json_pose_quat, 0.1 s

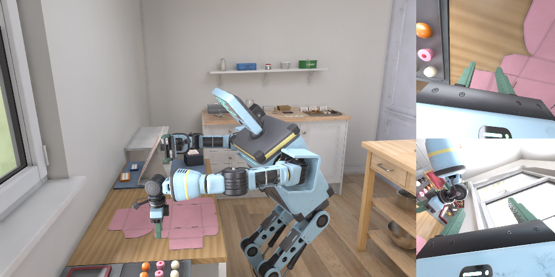R 606 15 1152, 42 89 19, -1 -20 98, 96. L 684 213 864, 1 0 -100, -25 -97 0, 46. Base. Camera 821 1338 1567, -29 -92 -27, -95 31 -3
{"right": {"position": [0.606, 0.015, 1.152], "rotation": [0.140, 0.165, 0.616, 0.758], "gripper": 0.096}, "left": {"position": [0.684, 0.213, 0.864], "rotation": [0.000, 0.992, -0.126, 0.003], "gripper": 0.046}, "base": [0.000, 0.000, 0.000]}

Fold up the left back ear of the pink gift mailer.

{"right": {"position": [0.601, 0.039, 1.115], "rotation": [0.113, 0.166, 0.684, 0.701]}}
